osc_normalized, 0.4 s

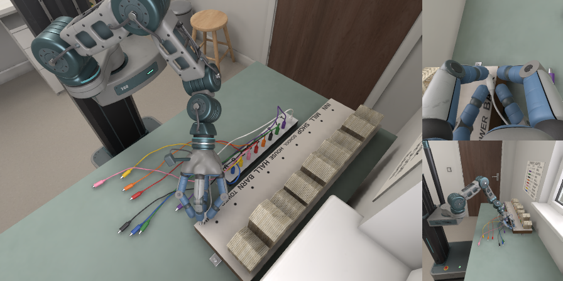R 646 -138 798, 50 -63 -60, -36 48 -80, 23, tips 0 -22 157, 23 0 158, 0 20 157, -22 0 157. Camera 841 -270 1404, -43 41 -80, 74 68 -5

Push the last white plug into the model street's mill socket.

[0.007, 0.022, -0.026, -0.294, -0.033, -0.208, 0.74, 0.000, 0.007, 0.000, -0.007, 0.000, -0.003, 0.000, 0.000, 0.000, 0.011, 0.000, -0.001]
